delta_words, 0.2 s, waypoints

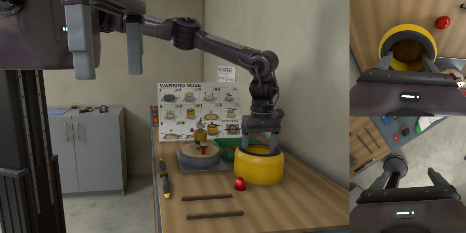R -79 4 323, 0 100 0, -30 0 -95, 110. L 273 285 753, 0 100 0, -99 0 -11, 82. Base. Camera 374, 0 21 98, 100 1 0

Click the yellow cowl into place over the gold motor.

R right 0 tipaway 0 L up 15 tipaway 0 open 14 B500500500
